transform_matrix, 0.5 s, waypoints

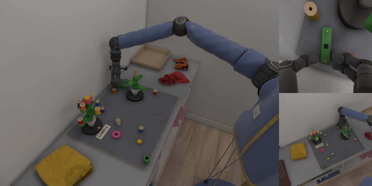R 939 -530 38, -1 1 -100, -3 100 1, 36, tips 0 -30 159, 15 28 160, -15 28 160. Base. Camera 595 651 987, 10 -75 -65, -98 -17 4
matrix: -1.000 -0.029 -0.007 0.939 -0.029 1.000 0.011 -0.530 0.007 0.011 -1.000 0.038; gripper: 0.036; thumb: 0.000 -0.030 0.159; index: 0.015 0.028 0.160; middle: -0.015 0.028 0.160
base: 0.000 0.000 0.000

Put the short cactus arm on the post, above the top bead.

matrix: -1.000 -0.028 -0.007 0.939 -0.028 1.000 0.012 -0.531 0.006 0.012 -1.000 0.021; gripper: 0.030; thumb: 0.000 -0.028 0.158; index: 0.015 0.026 0.160; middle: -0.015 0.027 0.160
